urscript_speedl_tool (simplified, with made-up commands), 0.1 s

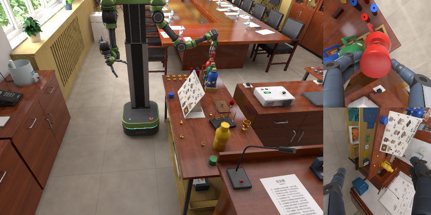R -345 859 1618, 78 60 -19, 63 -70 34, 126, tips 0 -75 146, 12 74 147, -12 74 147. L 569 914 2121, -2 100 -1, 60 2 80, 51, tips 0 33 144, 12 -35 146, -12 -35 147. Base. Camera 1217, 1 62 78, 100 -1 0

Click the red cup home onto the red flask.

right: speedl(in_tool([0.000, 0.000, 0.000, 0.00, 0.00, 0.00]), a=5)
right: rq_move(0)
right: set_thumb([0.000, 0.000, 0.000])
right: set_index([0.000, 0.000, 0.000])
right: set_middle([0.000, 0.000, 0.000])
left: speedl(in_tool([-0.003, 0.001, 0.008, 0.00, 0.00, 0.00]), a=5)
left: rq_move(182)
left: set_thumb([0.000, 0.000, 0.000])
left: set_index([0.000, 0.000, 0.000])
left: set_middle([0.000, 0.000, 0.000])
set_base([0.000, 0.000, 0.00])
